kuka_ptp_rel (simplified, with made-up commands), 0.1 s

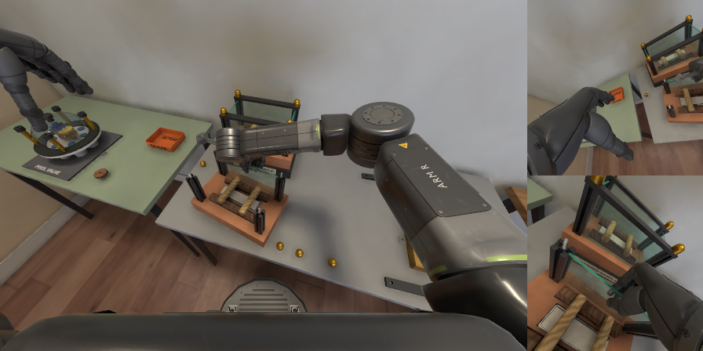R joints 88 1 -104 84 54 -88 112, 493 56 157, -1 2 -100, 92 -39 -2, 1, tips 15 36 125, 21 53 126, 4 51 124, -13 49 122, -28 49 109. L joints 87 72 -38 116 85 -106 37, 372 359 472, 0 0 -100, -100 0 0, 96, tips 15 12 123, 21 -106 124, 4 -106 125, -13 -107 122, -28 -104 102. Torso joints 364. Base. Head 0 51. Camera 70 3 650, 62 0 -79, 0 -100 0

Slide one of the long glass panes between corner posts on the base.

R: GRIP(2.8)
R: SET_thumb({thumb_x 0.0, thumb_y -1.0, thumb_z -0.2})
R: SET_little({little_x -0.2, little_y 1.9, little_z 0.0})
